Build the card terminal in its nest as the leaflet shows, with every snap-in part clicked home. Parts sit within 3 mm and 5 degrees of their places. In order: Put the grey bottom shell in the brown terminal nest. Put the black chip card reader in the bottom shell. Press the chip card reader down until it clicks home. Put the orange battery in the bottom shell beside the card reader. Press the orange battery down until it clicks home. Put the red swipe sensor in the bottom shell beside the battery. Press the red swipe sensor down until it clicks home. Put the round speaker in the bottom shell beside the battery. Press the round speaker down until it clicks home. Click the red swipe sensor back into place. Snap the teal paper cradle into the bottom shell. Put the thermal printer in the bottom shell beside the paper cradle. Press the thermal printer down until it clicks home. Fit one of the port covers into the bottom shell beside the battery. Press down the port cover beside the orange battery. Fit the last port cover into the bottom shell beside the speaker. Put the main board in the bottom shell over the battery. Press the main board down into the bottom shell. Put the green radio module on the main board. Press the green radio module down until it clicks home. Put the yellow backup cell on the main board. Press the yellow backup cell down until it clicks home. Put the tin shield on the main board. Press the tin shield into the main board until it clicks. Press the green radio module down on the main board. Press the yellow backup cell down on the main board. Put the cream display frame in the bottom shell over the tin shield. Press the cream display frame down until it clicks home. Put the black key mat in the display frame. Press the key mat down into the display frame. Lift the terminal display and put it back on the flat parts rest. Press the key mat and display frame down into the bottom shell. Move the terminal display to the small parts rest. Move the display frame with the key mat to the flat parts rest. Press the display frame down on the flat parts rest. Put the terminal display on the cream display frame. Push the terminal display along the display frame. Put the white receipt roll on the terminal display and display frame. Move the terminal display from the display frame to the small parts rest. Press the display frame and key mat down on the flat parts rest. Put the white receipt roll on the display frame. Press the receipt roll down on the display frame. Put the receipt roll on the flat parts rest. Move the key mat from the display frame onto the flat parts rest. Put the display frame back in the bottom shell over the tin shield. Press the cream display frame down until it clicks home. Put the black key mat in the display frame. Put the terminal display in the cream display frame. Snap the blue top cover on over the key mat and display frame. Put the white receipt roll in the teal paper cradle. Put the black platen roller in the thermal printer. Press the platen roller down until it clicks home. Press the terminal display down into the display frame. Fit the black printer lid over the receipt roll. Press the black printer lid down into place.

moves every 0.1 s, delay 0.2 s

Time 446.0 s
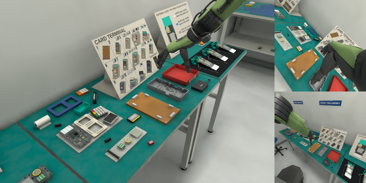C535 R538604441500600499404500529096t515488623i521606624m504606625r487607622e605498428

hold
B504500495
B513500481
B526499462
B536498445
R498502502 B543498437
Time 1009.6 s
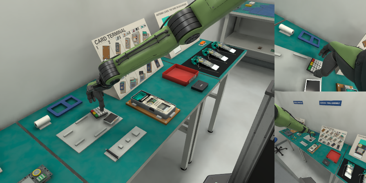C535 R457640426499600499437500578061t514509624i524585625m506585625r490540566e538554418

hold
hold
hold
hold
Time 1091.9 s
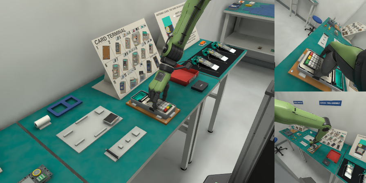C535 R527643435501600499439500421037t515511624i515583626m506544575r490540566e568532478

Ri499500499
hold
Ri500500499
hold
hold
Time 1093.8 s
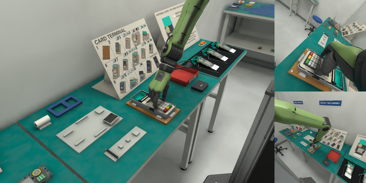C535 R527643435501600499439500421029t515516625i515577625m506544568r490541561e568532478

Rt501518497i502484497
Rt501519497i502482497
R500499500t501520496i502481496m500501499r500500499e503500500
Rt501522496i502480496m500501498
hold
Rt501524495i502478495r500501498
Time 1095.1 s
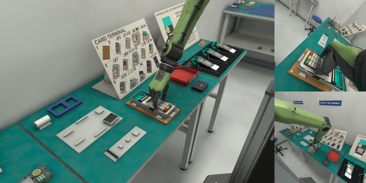C535 R527642435501600499438500421028t515517625i515576625m506545563r490543556e568532478

hold
hold
R500501499
hold
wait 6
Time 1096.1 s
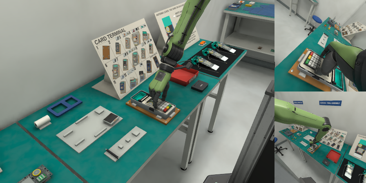C535 R527643435501600499438500421028t515517625i515576625m506545563r490543556e569532478

R500500500t503527494i503475494m500500499
Rt503529493i503473493
R501500501
Rt503528493
Rt503527493i504474494
hold
Rt503526494i503475494
hold
Rt502527493i502474493
R501500500
hold
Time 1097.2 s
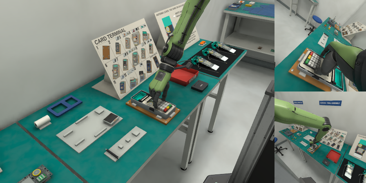C535 R527643435501600499439500421028t515517625i515577625m506545562r490543556e568532478

R501500501t502525494i503475494
hold
Rt503524494i503476494
R501500501
hold
hold
R501500501t502525494i503474494
R502500502
R502500502500500499500
R502500502
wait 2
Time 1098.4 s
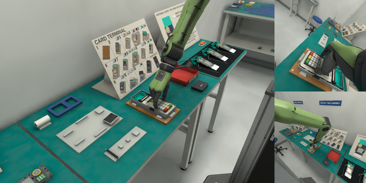C535 R528643435502600499439500421028t515518624i515577625m506545562r490543556e569532478

R502500502
R502500503t503523494i503475494
R503500503
hold
Rt503526494i504470493
Rt503527493i504467491
Rt503528492i504468491
Rt503527493i504468492
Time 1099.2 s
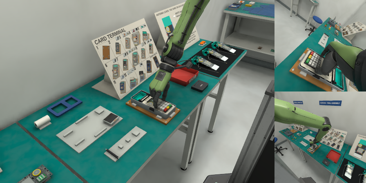C535 R528643436502600499439500421027t515519624i515579625m506545562r490543556e569531478

Rt503525494i504471493
R502500503t503524494
Rt503523494i504472493
R503500504
hold
Rt503524493i504469492
Rt503527492i505465490
Ri505466491
hold
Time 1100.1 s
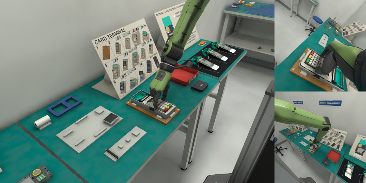C535 R528643436502600499439500421026t515521624i514579625m506545562r490543556e569531478

hold
hold
R503500504501500499500
hold
R504500505
hold
hold
Ri505464490
R504500505
R504500506
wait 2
R504500506t503527491i505462489
R505500507
Rt503527492
hold
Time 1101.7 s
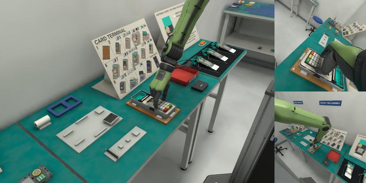C535 R528642436502600499439500420025t515522624i514580625m506545562r490543556e569531478

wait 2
R504501507t503524493i506463491
R505501508
R505501508502500499500t503522494i506464491
Rt502524493i505461490
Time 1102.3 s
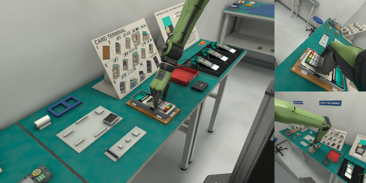C535 R529642436503600498440500420025t514523624i513581625m506545562r490543556e569531478

Rt502526492i505458488
hold
hold
hold
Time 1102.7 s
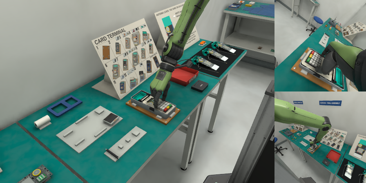C535 R529642437503600499440500420024t514524624i513583625m506545562r490543556e569531478

R504501508
Rt503526491i508457487
R505501509
hold
Rt502529489i487457488
hold
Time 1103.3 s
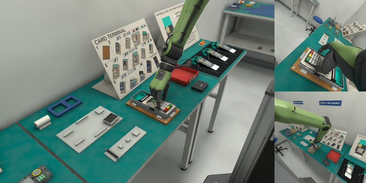C535 R528643437503600499439501421023t517526624i536584625m506545562r490543556e569531478

hold
Rt505525491i502454488
Rt504525491i505453488
R501500507
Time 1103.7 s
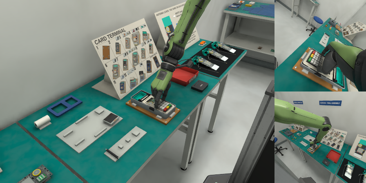C535 R530642437503600498440500420022t511528623i514586625m506545562r490543556e569531478

R500500505t501525491i506453487
R499501504501502500500
R499501501t499524491
R499501500i496456488
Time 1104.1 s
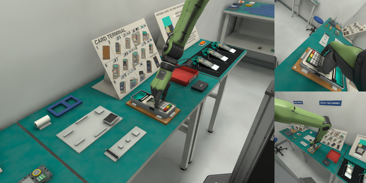C535 R529642437503600499440501420022t512528623i521586625m506545562r490543556e568530478

R499501499500499501500i494458489
R498501499
R497502499500499501500t499528490i498460488
R496502500t508528490i499460487
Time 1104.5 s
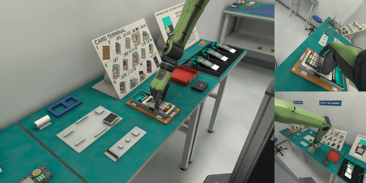C535 R529642436503600499438501421023t510525623i521581626m506545562r490543556e568531478

R498504502500499501500t509525492i500464488
R498504503t509520494i503473492r500500499
Rt507514497i503484496
Rt506508499i502490498
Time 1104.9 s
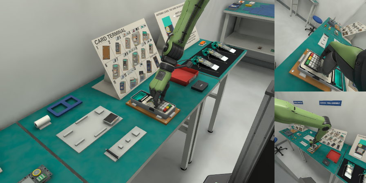C535 R528641435501600500439501421017t509526623i515571624m506545562r490543556e568531478

Rt506502500i501495500
Rt505499501i500498501
Rt505498501i500501501m500500501r500500501
Rt505497501i500503500m500500502r500499502
Rt505496501i500504500m500499504r500499503
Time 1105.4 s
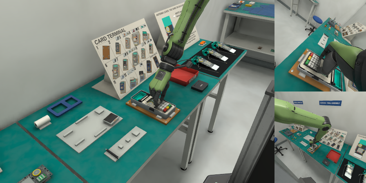C535 R527641435501600500439500421018t511524623i516570624m506545562r490543555e567531478

R501504503r500499503
R501502503500500499500t504494502i499505502m500499504r500499504
R501500502500500498500t504492502i499507502m500500506r500499505
R501498502500500498500t503486502i499513501m500500506r500499506
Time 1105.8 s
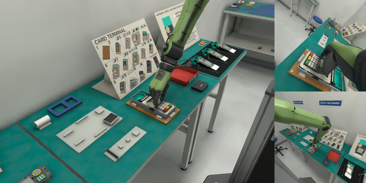C535 R527641435501600500439501421017t511524622i516570624m506544566r490542558e567531478

R500497501500500498500t502486501i499513500m500500505r500499505
Ri500512500
Rt500498500i500504500
R501499500i500500501
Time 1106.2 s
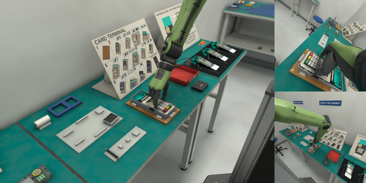C535 R527641436504600500439502420035t515512624i515581625m506543573r490540565e566529478

Ri500498500
hold
hold
R500498500
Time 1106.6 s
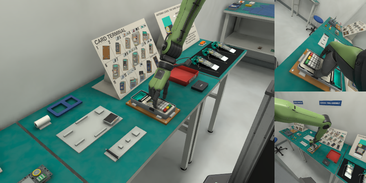C535 R527640436504600500440502420038t515510624i515584626m506543574r490540566e566528478

R500495500
R500493500
hold
hold
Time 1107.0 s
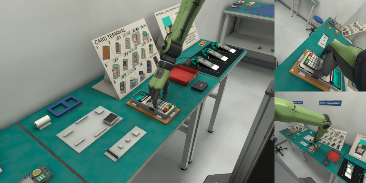C535 R527639436504600500440502420038t515510624i515583625m506543574r490540566e566528478

hold
hold
hold
hold
hold
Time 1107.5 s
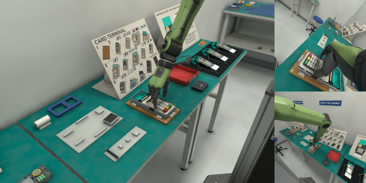C535 R527638436504600500440502420038t515510624i515583625m506543574r490540566e566527478

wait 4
R500502499500500501500
R500504499500501502500t500499500i500499500
R500506499500501502500t500504500i500495500r500500499
R500506499500501502500t500501500i500499500r501500500
R500504498
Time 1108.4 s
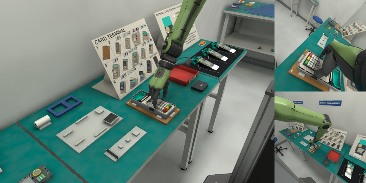C535 R527639436502600500439501421038t515510624i515583625m506543574r490540566e567528478

hold
R500500500500500500500r499500500
R500500500
hold
R499500500
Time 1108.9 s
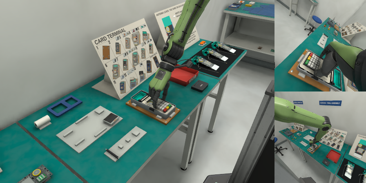C535 R527641435500600500438500421036t515511624i515582625m506543574r490540566e569530478

hold
R499500500
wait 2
R500500500
hold
R500501500
R500502500
R500503500
R500503500
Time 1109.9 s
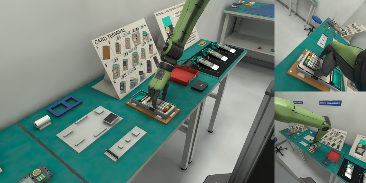C535 R527641435500600500438500421036t515511624i515582625m506543574r490540566e569530477

R500503500e500504500
R500503499
R500503499
hold
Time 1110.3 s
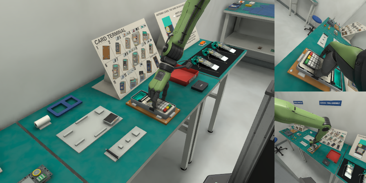C535 R527642435500600500438500421036t515511624i515582625m506543574r490540566e569531477

R500500500
hold
hold
hold
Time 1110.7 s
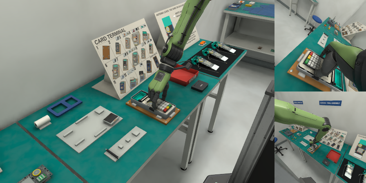C535 R526643435501600500438500421037t514511624i515582625m506543574r490540566e568532477

hold
Ri500499500
Rt501505500i500495500
hold
